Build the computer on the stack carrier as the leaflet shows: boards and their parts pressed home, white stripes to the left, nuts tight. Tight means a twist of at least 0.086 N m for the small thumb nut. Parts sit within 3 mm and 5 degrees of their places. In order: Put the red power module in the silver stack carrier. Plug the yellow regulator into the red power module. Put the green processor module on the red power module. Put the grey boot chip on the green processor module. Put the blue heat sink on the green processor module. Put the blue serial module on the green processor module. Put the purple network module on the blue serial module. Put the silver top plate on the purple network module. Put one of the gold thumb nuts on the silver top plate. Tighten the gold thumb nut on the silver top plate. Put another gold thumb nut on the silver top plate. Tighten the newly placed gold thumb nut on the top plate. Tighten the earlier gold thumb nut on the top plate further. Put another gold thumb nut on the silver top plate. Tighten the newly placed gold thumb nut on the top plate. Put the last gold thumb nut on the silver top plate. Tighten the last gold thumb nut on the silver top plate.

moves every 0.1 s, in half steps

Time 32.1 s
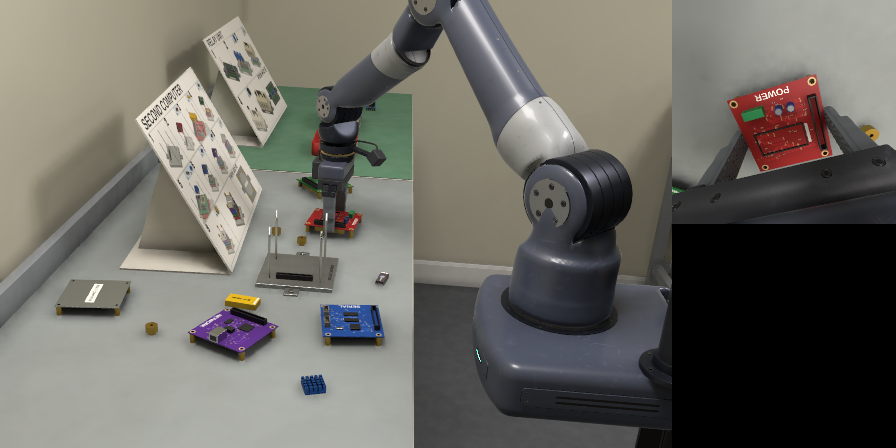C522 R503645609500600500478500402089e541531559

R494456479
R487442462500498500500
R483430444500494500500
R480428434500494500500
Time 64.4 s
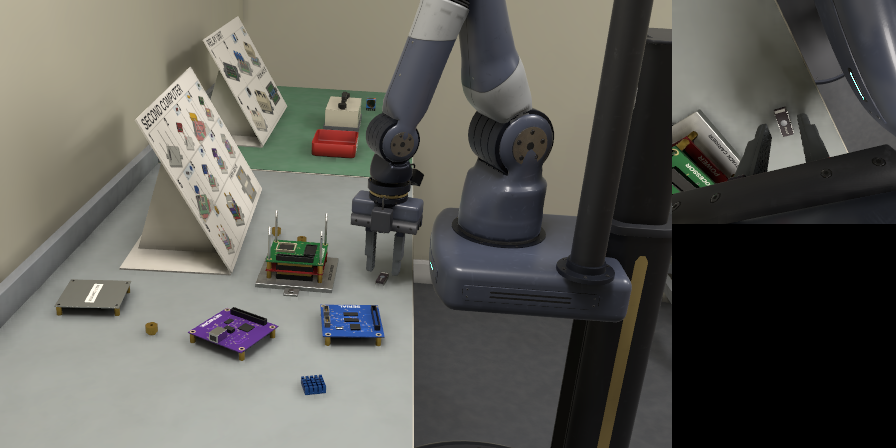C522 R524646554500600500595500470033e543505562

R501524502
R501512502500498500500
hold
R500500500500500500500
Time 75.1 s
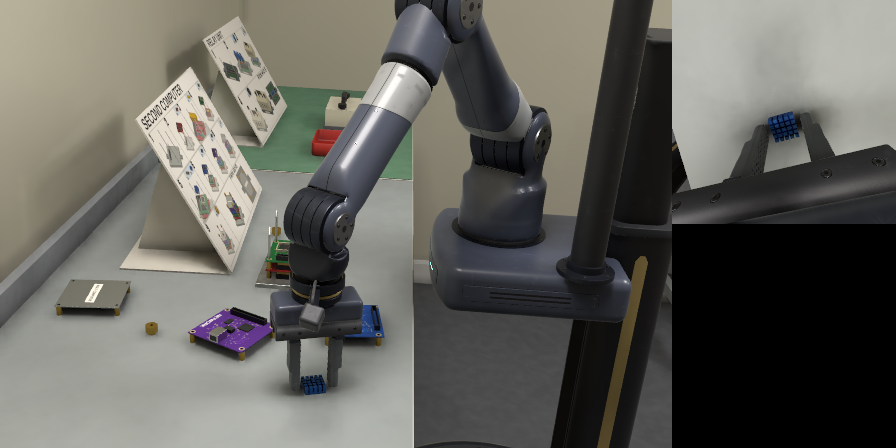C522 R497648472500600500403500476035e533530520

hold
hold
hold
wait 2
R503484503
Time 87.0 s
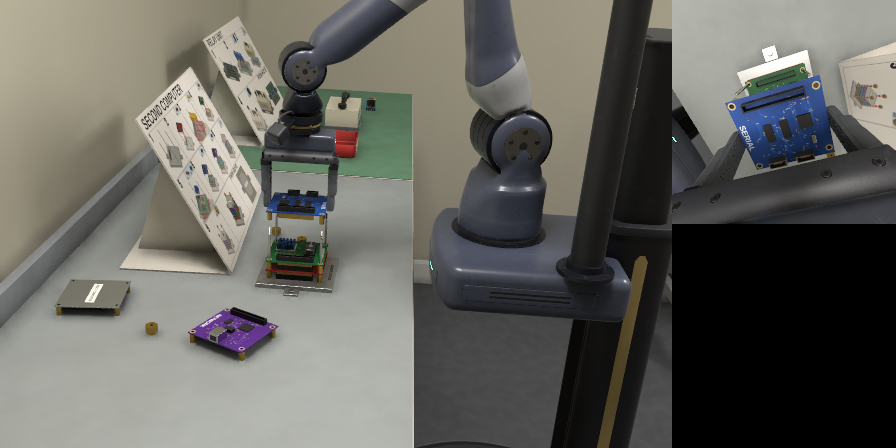C522 R488619559500600500400500508095e548503570

hold
hold
R501504494
R500508490
R499508493
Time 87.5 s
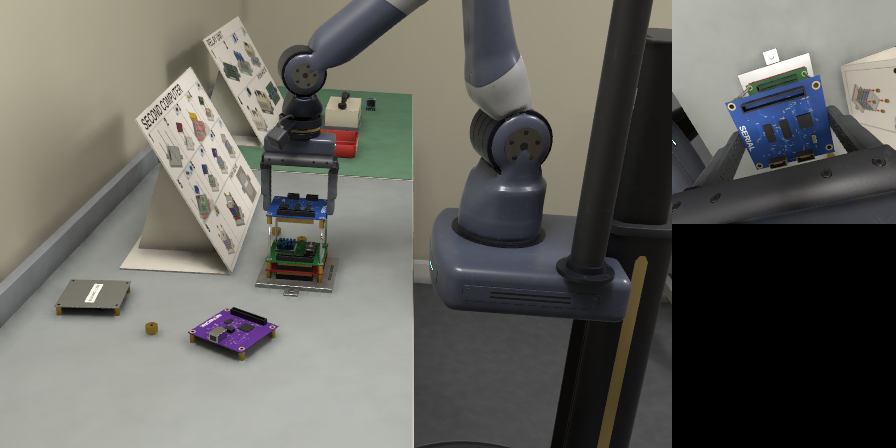C522 R488621557500600500400500508095e547503569

R500508497
R501508502
R501508502
R501508502
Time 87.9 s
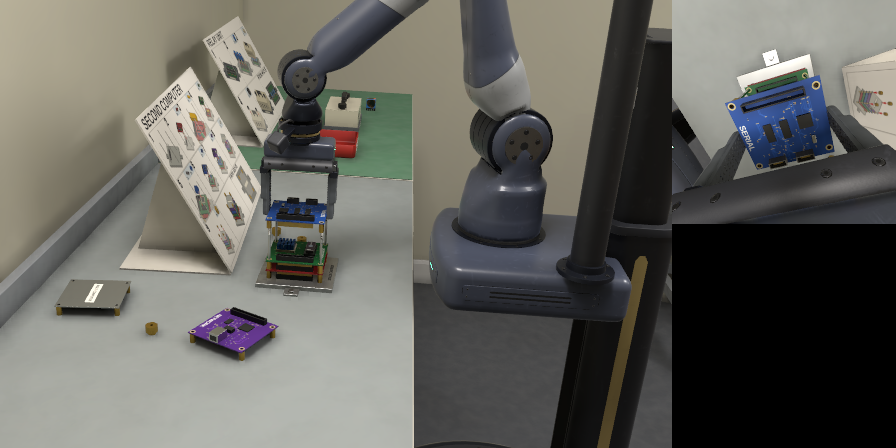C522 R488622557500600500400500508095e545503569

R501510502
hold
hold
hold
R500510500
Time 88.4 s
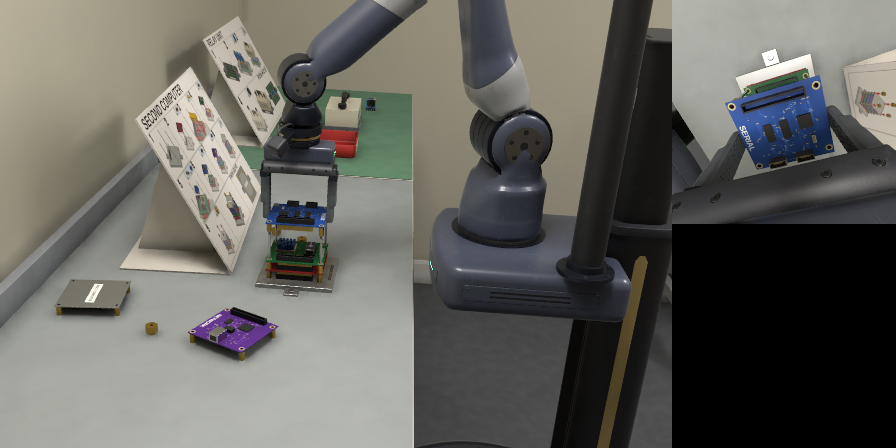C522 R488624557500600500400500508095e544504569

R500524500
R501540502
R500552500
R500546500
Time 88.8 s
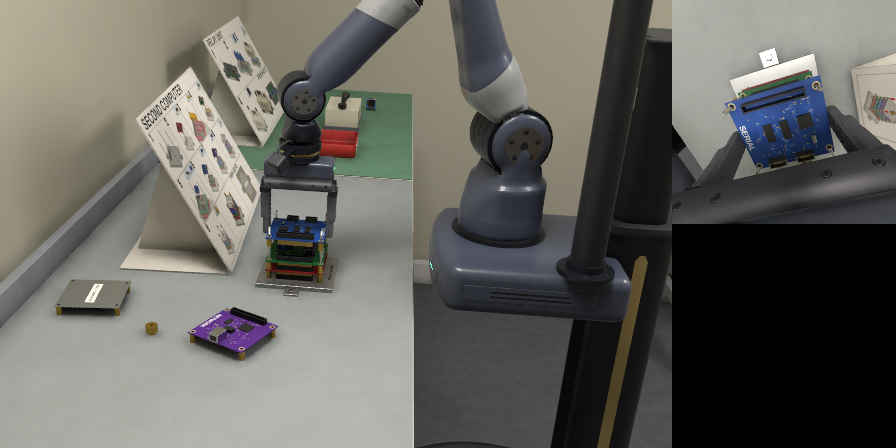C522 R488632557500600500400500508095e538507567

R500534500
R500524500
R500522500
R500526500
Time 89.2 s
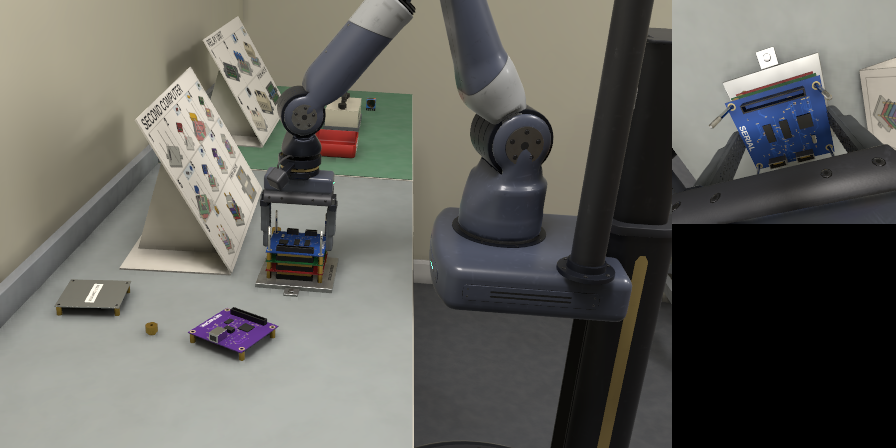C522 R488637557500600500400500508095e534508567

R500532500
R500534500
hold
hold
R500520500
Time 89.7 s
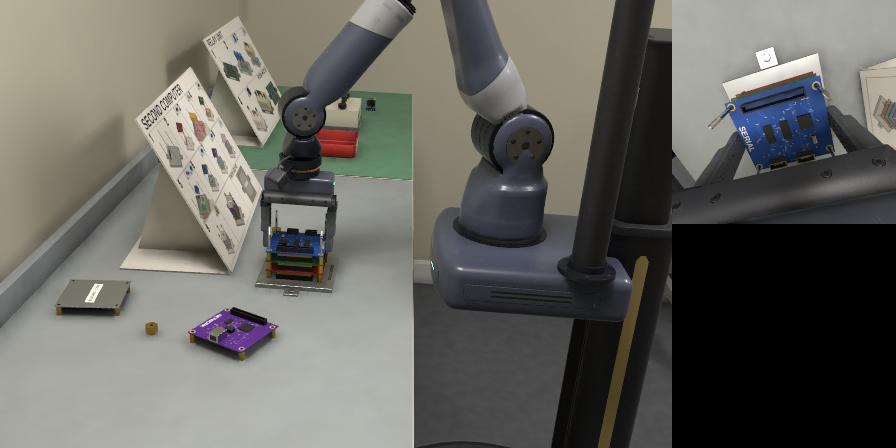C522 R488637557500600500400500508095e533509567

R500508500500500500500
R500502500
R500498500
R500496500
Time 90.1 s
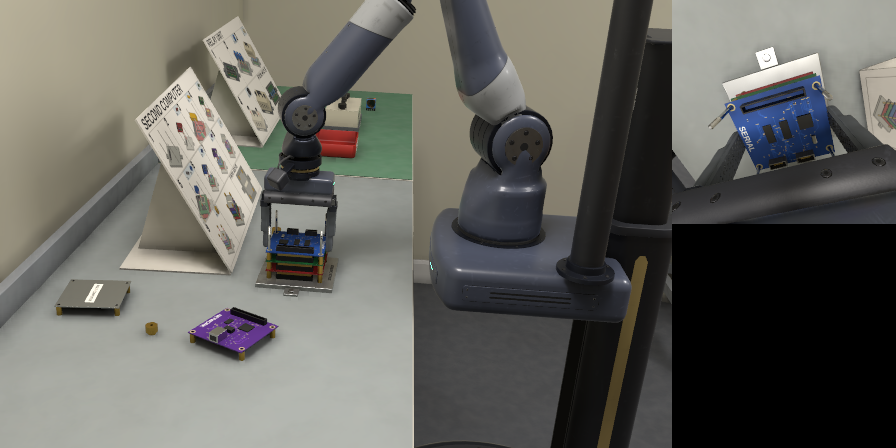C522 R488637557500600500400500508095e534509567

hold
hold
R501498502
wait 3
R501500502500500500513
hold
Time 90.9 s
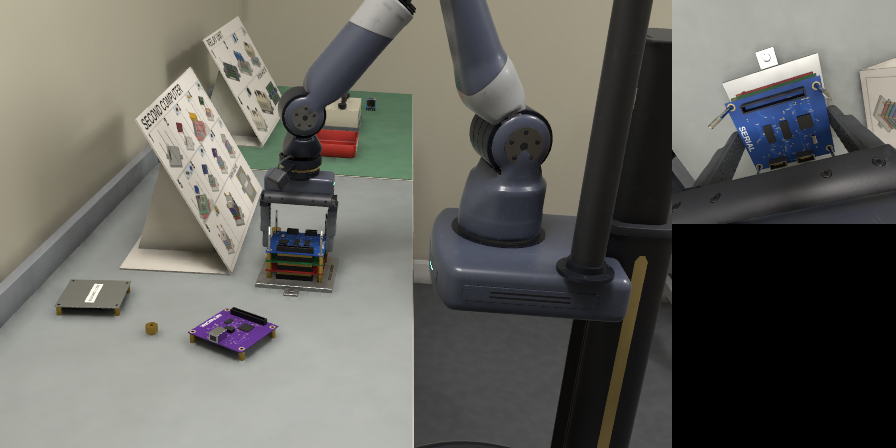C522 R488637557500600500400500508101e534508567

hold
hold
R500494500
R500480500
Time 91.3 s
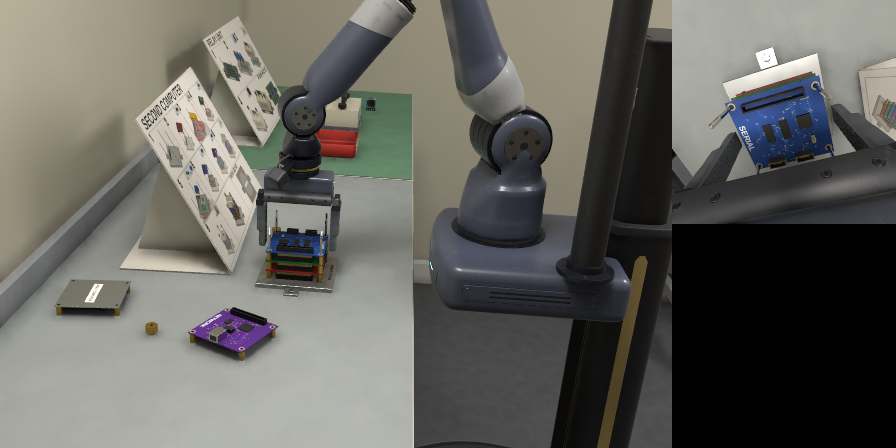C522 R488636557500600500400500508108e534508567

R501458502
R501432502
R499412496500502500500
R495404481500504500500
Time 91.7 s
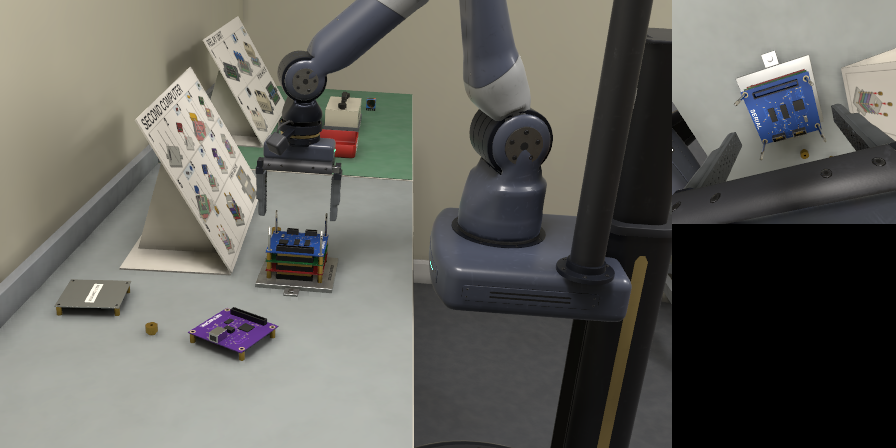C522 R487620556500600500400500510108e545503569

R486424460500508500500
R475474430500516500500
R466518409500522500500
R464538403499522498500
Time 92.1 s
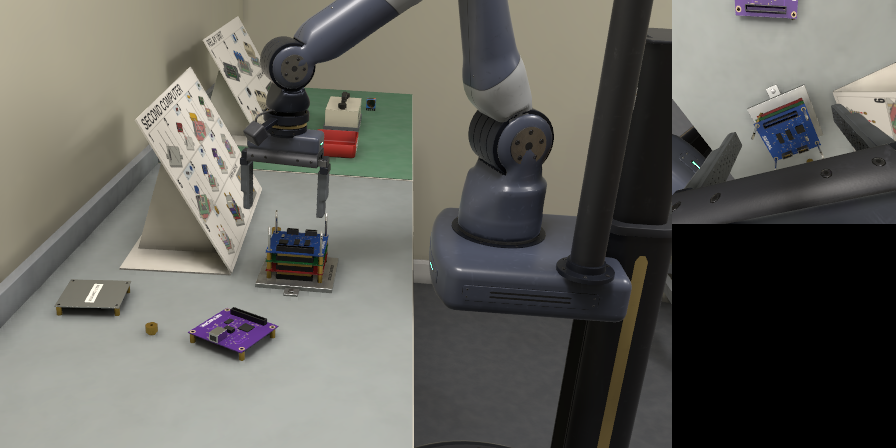C522 R482616540500600500402500522108e545504564

R462542402499522498500
R464542403500524500500
R465540405498524501500
R465542405498522501500
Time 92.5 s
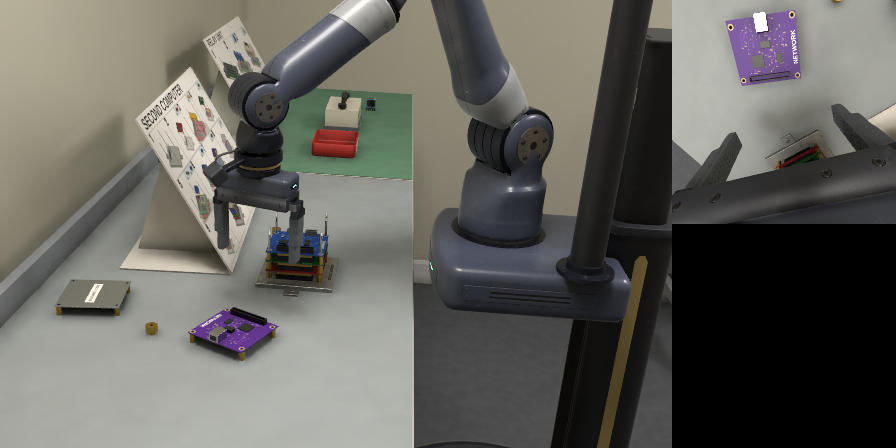C522 R473625518500600500408500539108e532512552

R466542409498520501500
R469540417498520501500
R477538433498516501500
R487534464498508501500
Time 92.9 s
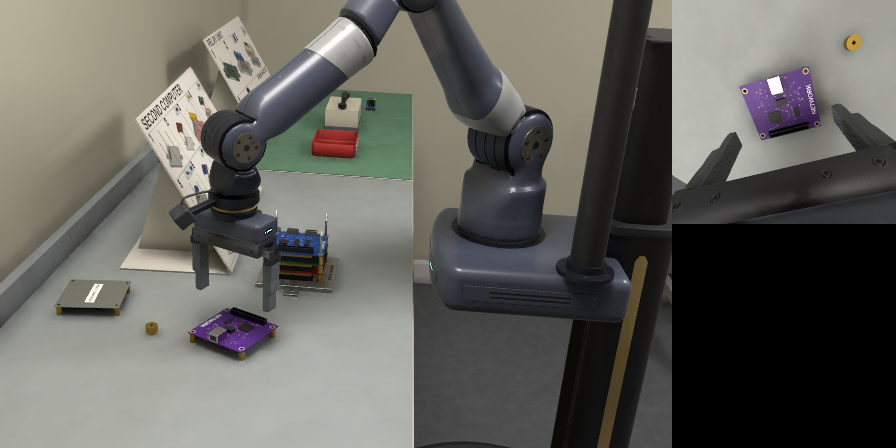C522 R468634502500600500414500550108e523523540

R497524490
R500512500500502500500
hold
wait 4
R503496503
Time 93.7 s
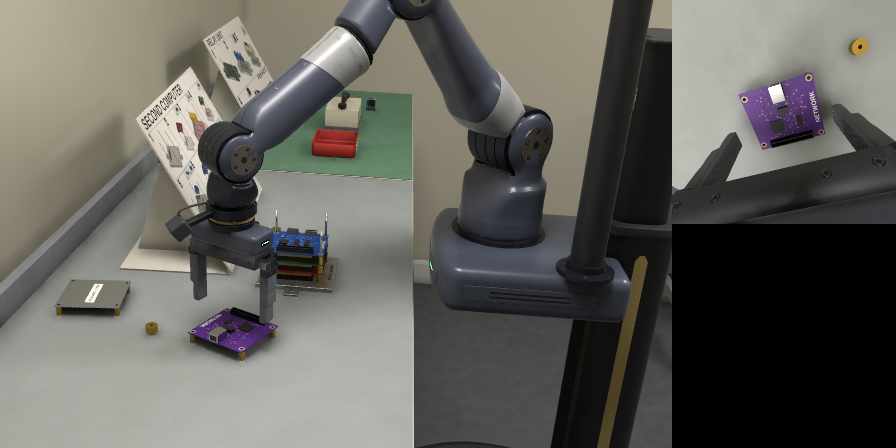C522 R467637501500600501414500551108e521525538

hold
hold
hold
R501508502
R503520503
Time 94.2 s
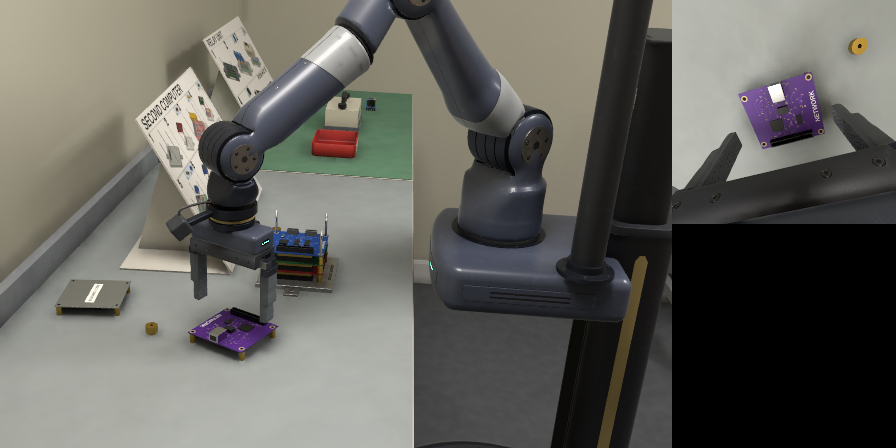C522 R467637501500600501414500551108e521525538

R501534504
R501542504
R503538503
R504524502
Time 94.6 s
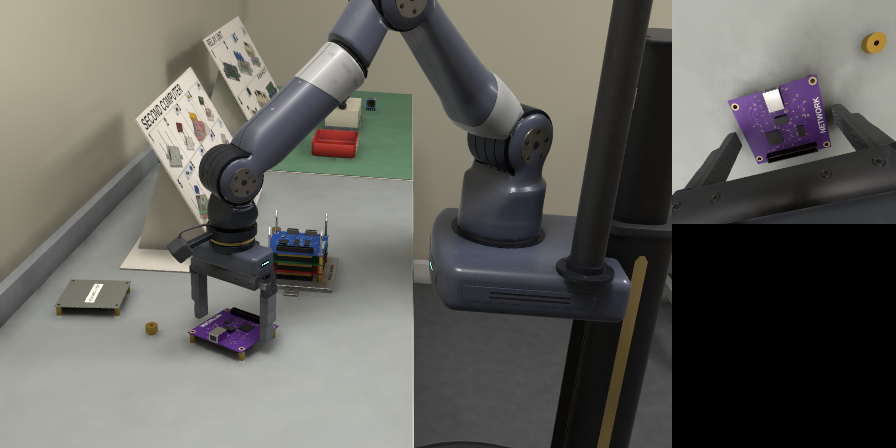C522 R467645502500600501414500551108e518529536

R501510502
R501502502
hold
R501498502498498501477
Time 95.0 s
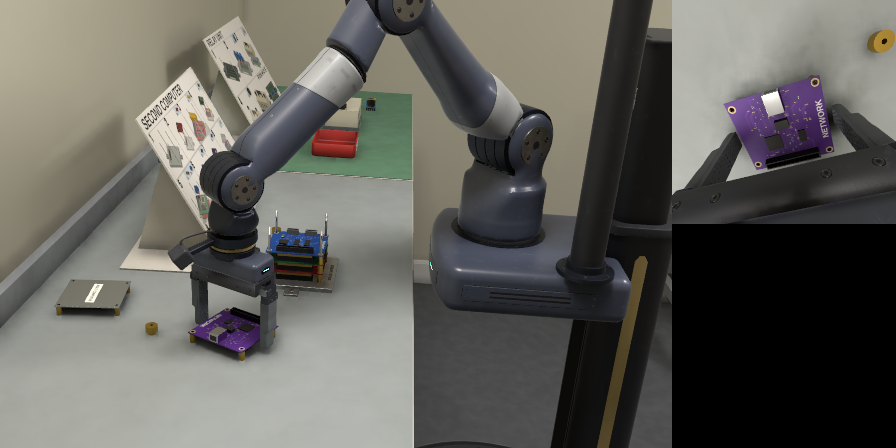C522 R467647502500600501414500551108e518530536

hold
R501498502
hold
hold
hold
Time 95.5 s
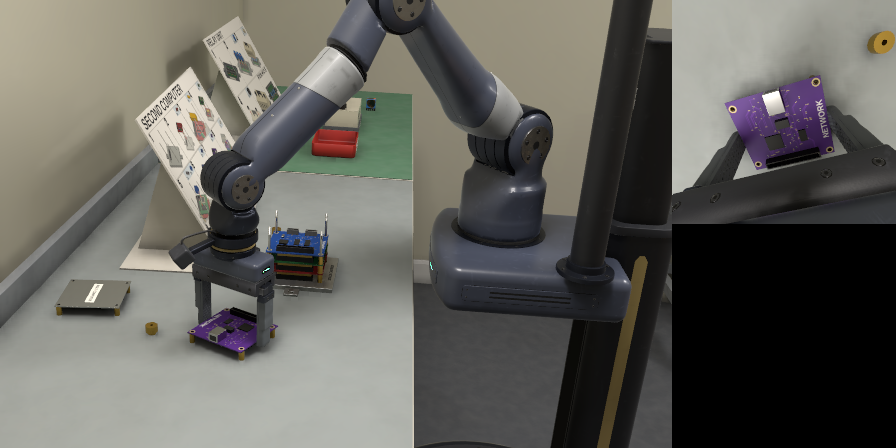C522 R467647502500600500414500551095e518530536

R501486502
R504472505500494500500
R507456518500468500500
R513446533500440500500
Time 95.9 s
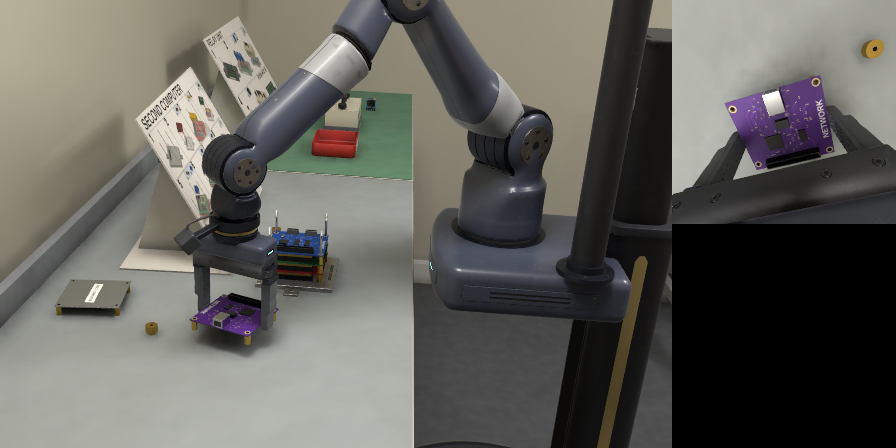C522 R468640504500600500406500535095e520527538

R519444543500420500500
R522444549500408500500
R521446552502404499500
R521446552502402499500
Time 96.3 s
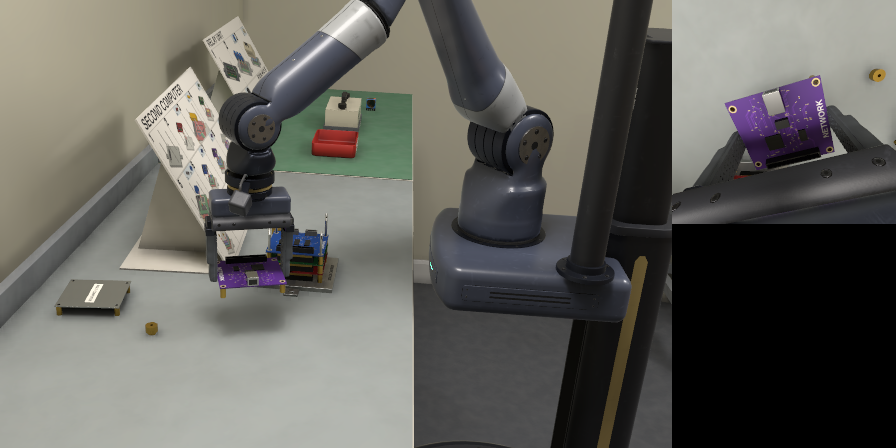C522 R472628515500600500406500467095e528517547

R520446551500404500500
R520448551500404500500
R520452553502402499500
R521458552502402499500
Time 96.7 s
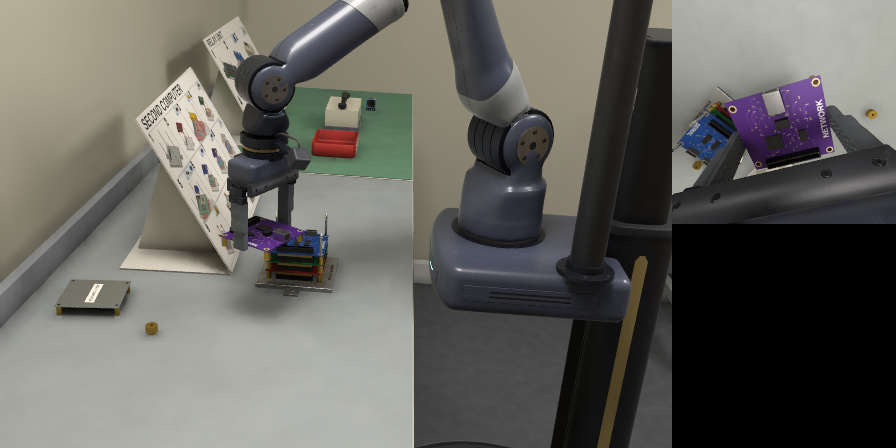C522 R477618526500600500453500412095e536509555

R520470551500402500500
R520482551500402500500
R520494551500404500500
R521500552500402500500
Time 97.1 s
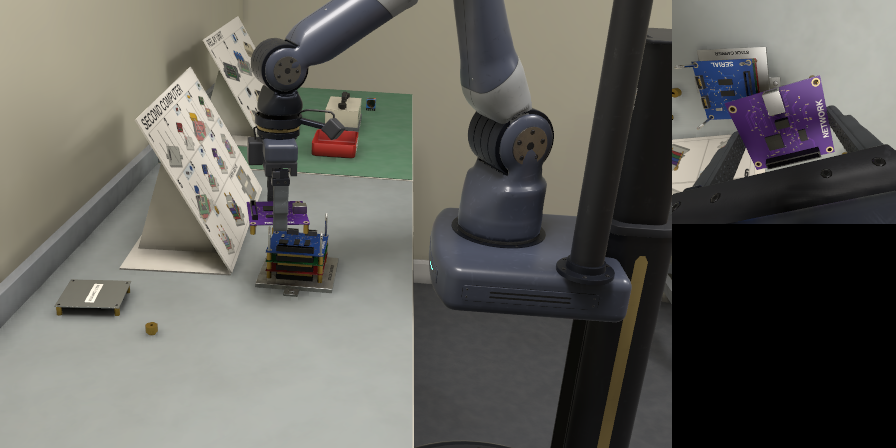C522 R481615537500600500525500403095e543505561

R521502552502402499500
R520502553502402499500
R520502551500404500500
R520502551500402500500
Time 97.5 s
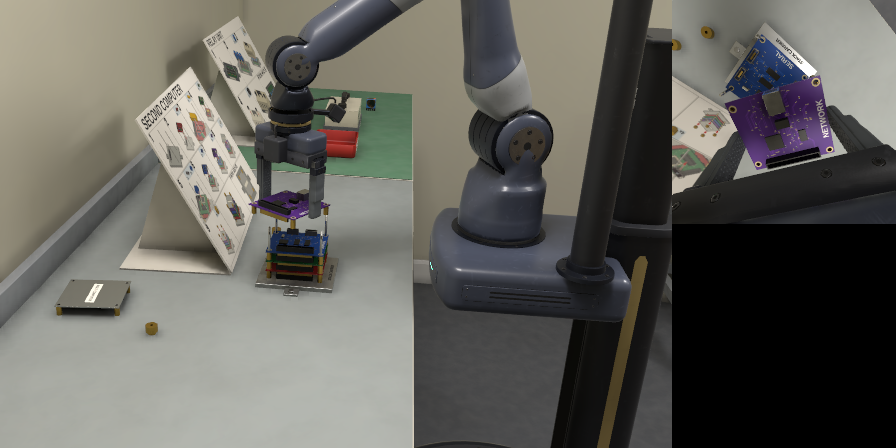C522 R485615548500600500584500446095e547503566

R519504546500410500500
R517508540500424500500
R511516527501452502500
R504522512501478502500
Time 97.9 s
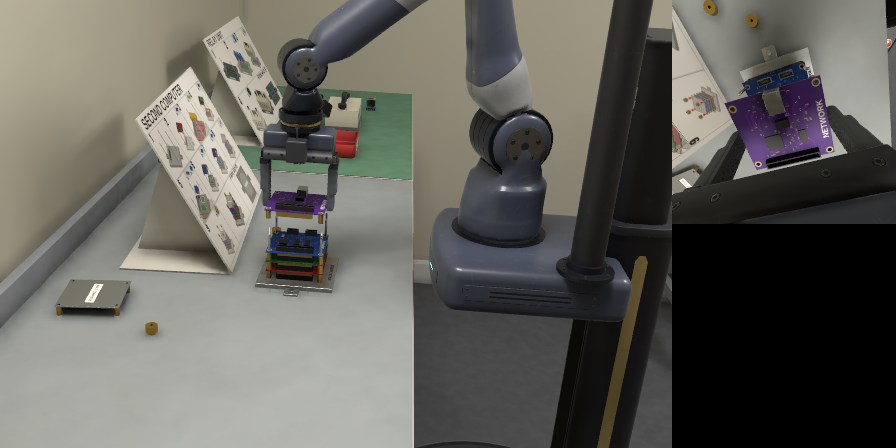C522 R488618555500600500600500490095e549502569

R501516504500494500500
hold
hold
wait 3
R500498497
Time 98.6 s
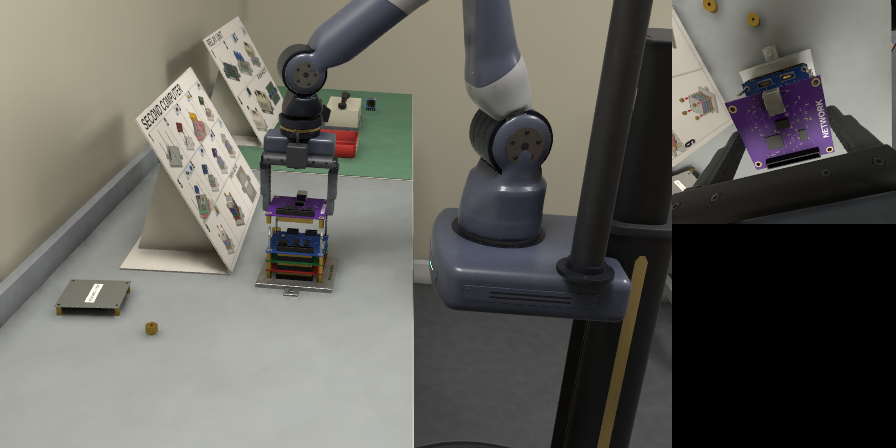C522 R488620556500600500600500491095e547503568

hold
R501500502
hold
hold
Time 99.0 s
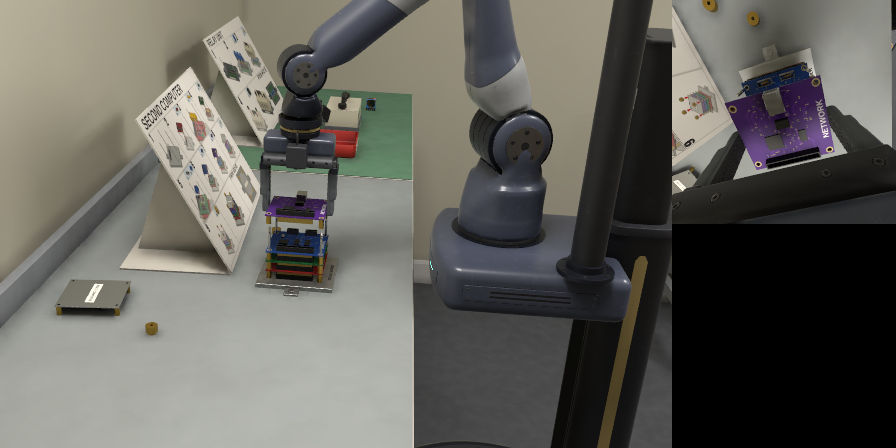C522 R488620555500600500600500491095e547503568

R502502509
R501504514500498500500
R502506512
R501508504
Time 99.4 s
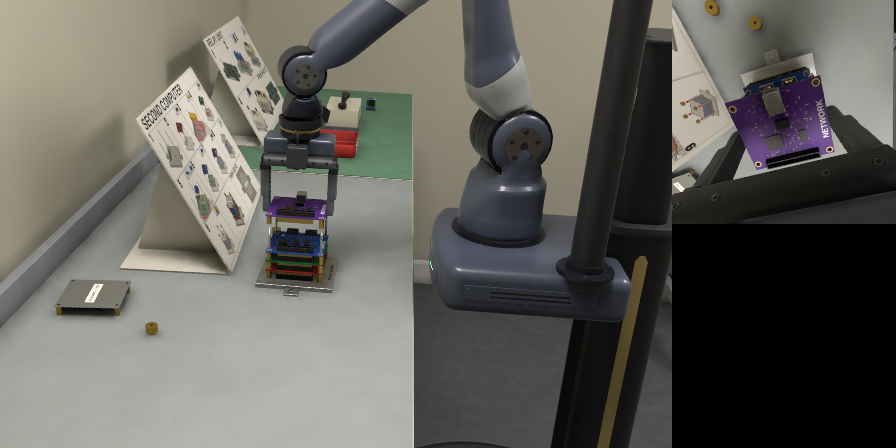C522 R488621557500600500600500492095e546503569

R501508502
R503508500
R503508500
R501508502
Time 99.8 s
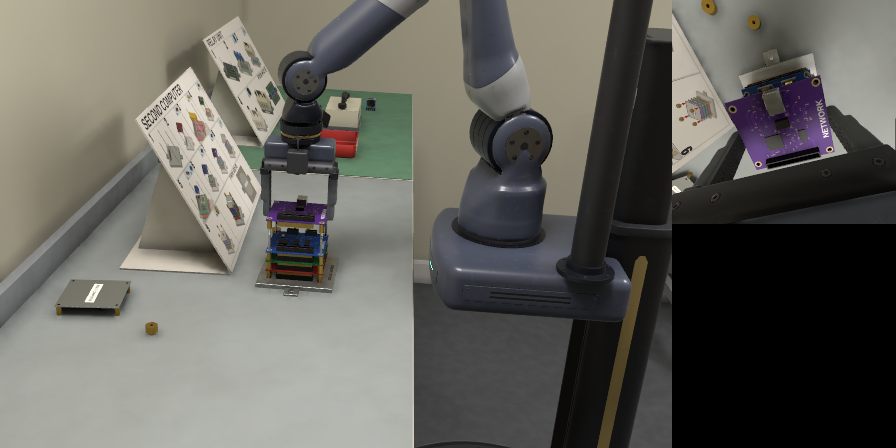C522 R488623557500600500600500492095e545504569

hold
R501500502
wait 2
R501508502
R501516502
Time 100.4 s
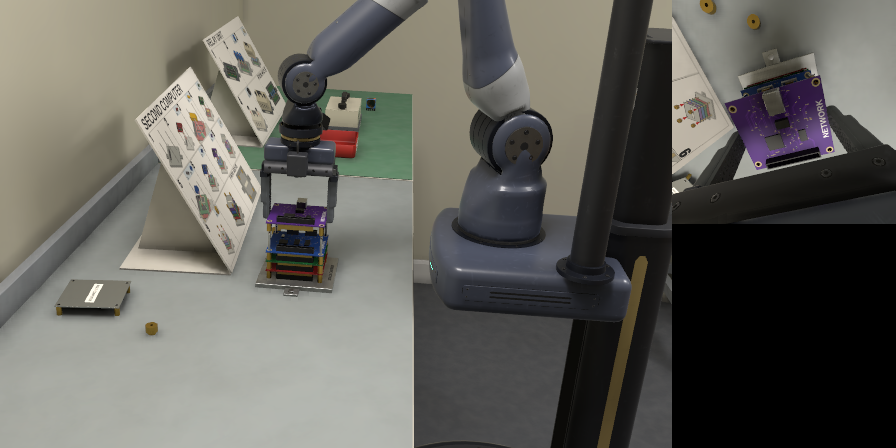C522 R488624557500600500600500492095e544504568

R501528502
R501536502
R501532502
R501522502
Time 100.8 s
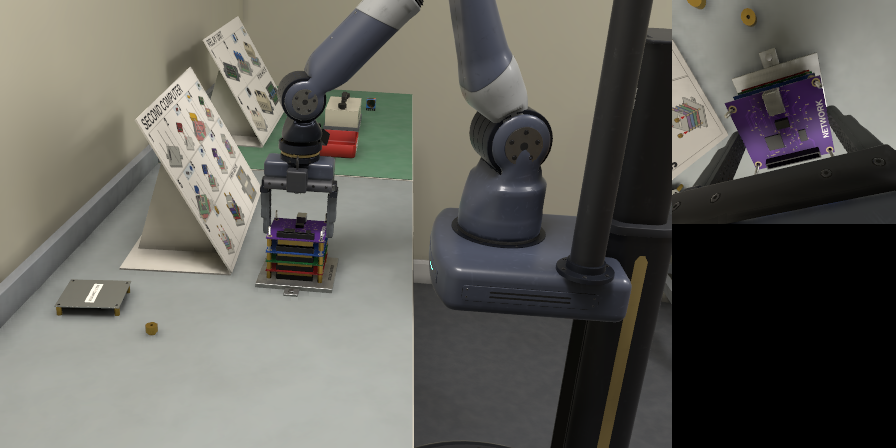C522 R488631557500600500600500492095e539506567

R501518502
R501518502
R501526502
R501530502
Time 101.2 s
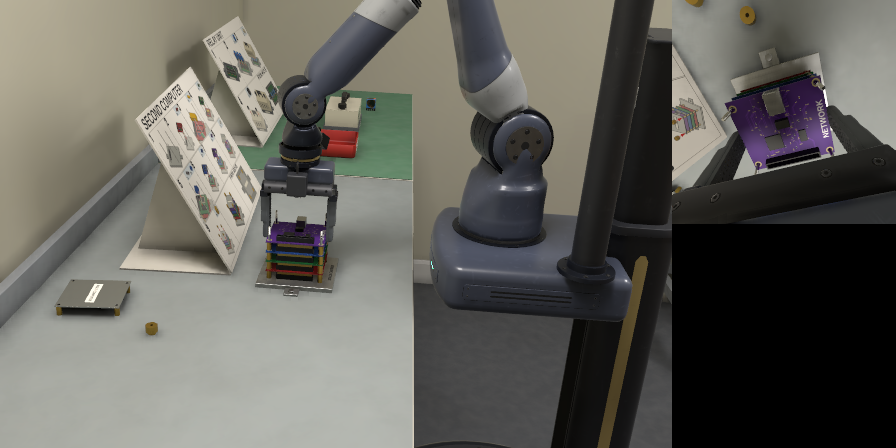C522 R488632557500600500600500492095e537507567

R501532502
hold
hold
R501518502
R501508502
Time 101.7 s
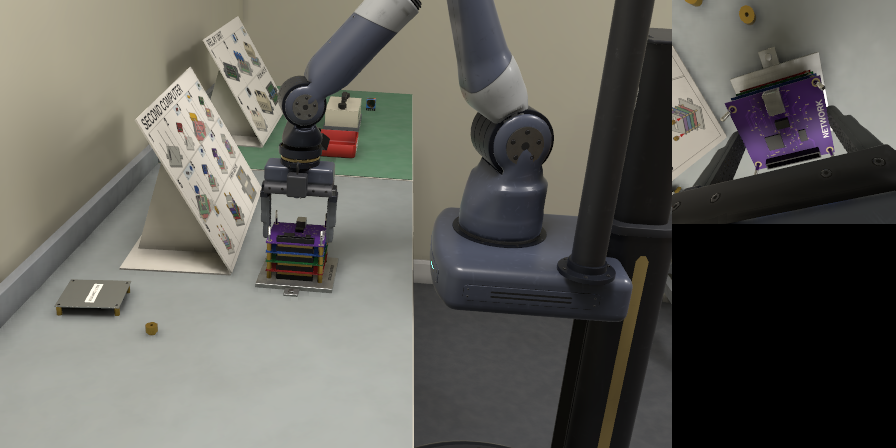C522 R488633557500600500600500492095e537507567

R501502502
R501498502
R501496502
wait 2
R501498502
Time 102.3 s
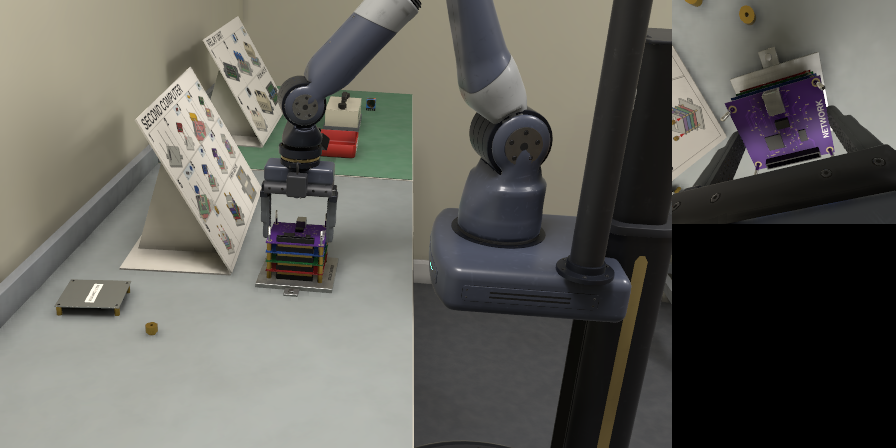C522 R488633557500600500600500492095e538507567

hold
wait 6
R501500502500500500513
hold
hold
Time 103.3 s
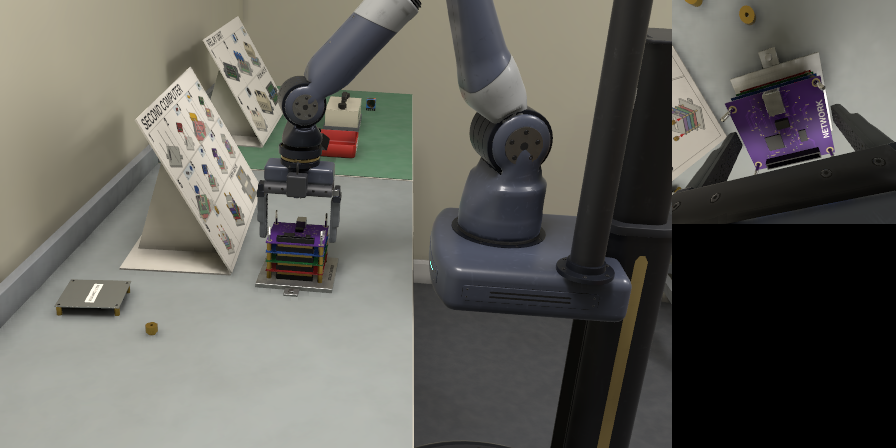C522 R488633557500600500600500492108e538507567

hold
R501496502
R500482500
R500466500
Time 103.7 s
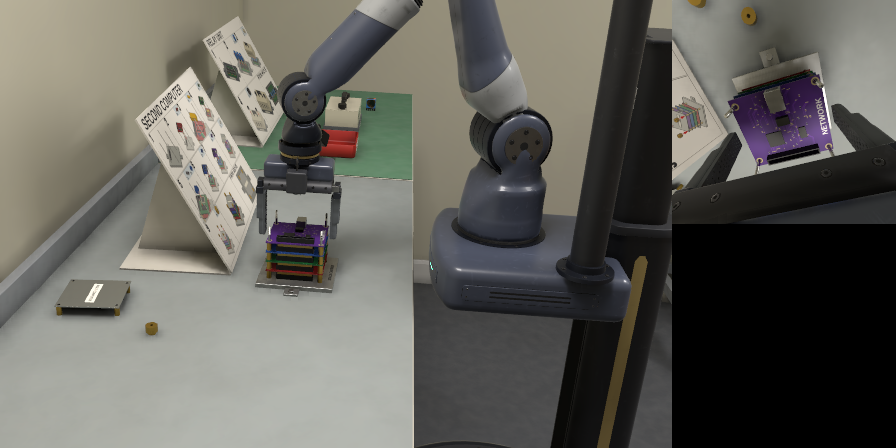C522 R488631557500600500600500492108e539506567

R503440500
R495420497
R472422481500498500500
R447444466
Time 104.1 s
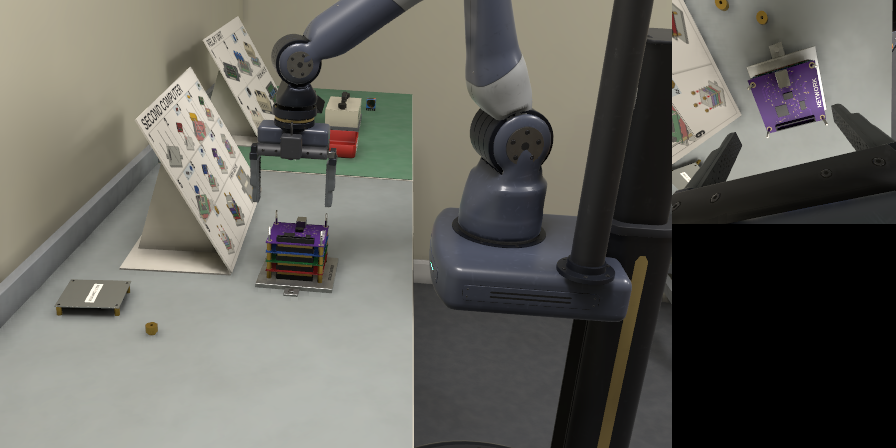C522 R484615554500600500600500493108e548503569

R427482453500496500500
R415514448500494500500
R412530445
R412530445498496501500
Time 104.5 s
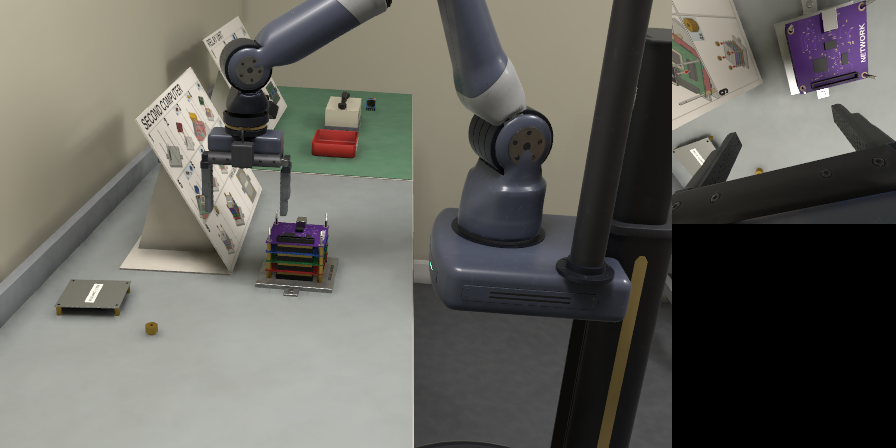C522 R465617542500600501600500496108e534509563

R411530443498494501500
R412530445
R415530445498496501500
R413528446498494501500
